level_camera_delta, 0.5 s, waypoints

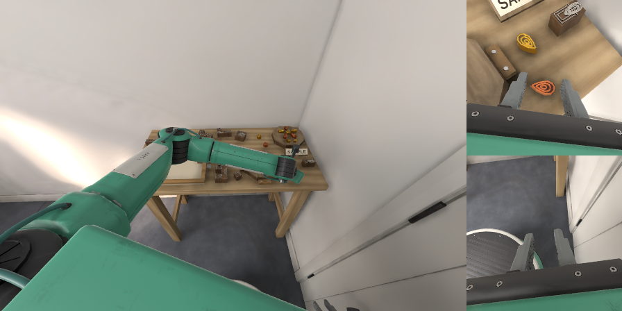R 313 790 32, -7 76 64, 99 -2 13, 30. L 264 590 464, 44 76 48, 73 0 -68, 50. Base. Head 18 45. Camera 1417, 0 71 70, 100 0 0

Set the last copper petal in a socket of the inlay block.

R500500500500500500500 L499500500501500500481 B500500500 E499499
